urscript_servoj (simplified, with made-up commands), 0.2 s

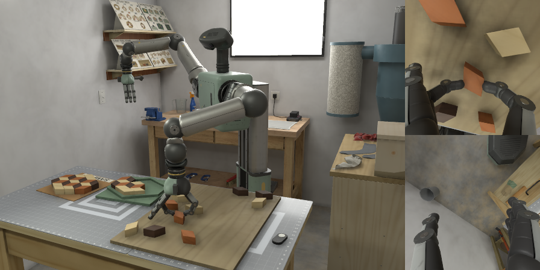R joints -11 137 2 93 -74 45 15, 445 -532 1274, 0 0 -100, 0 100 0, 126, tips 0 -75 145, 23 74 147, 0 74 147, -23 74 147. L joints 114 77 -128 94 -75 4 82, 446 537 994, 0 0 -100, -91 41 1, 30, tips 0 26 129, 23 -94 136, 0 -21 130, -23 -95 136. Torso joints 836. Base. Camera 749 1695 1570, -32 -92 -23, -94 33 -2
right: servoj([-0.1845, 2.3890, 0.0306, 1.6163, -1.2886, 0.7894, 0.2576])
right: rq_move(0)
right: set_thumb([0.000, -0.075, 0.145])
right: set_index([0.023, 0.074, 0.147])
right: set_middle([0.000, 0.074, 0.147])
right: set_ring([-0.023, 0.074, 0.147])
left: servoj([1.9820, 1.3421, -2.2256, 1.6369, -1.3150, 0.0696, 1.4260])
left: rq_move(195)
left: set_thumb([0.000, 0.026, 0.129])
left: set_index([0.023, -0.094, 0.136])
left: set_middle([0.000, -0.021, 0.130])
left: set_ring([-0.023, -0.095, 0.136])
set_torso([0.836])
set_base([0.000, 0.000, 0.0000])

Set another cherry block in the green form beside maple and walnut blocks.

left: servoj([1.9899, 1.3441, -2.2199, 1.6399, -1.3284, 0.0707, 1.4265])
left: rq_move(226)
left: set_thumb([0.000, 0.024, 0.128])
left: set_index([0.023, -0.090, 0.139])
left: set_middle([0.000, -0.018, 0.129])
left: set_ring([-0.023, -0.092, 0.138])
set_base([0.000, 0.000, -0.0005])
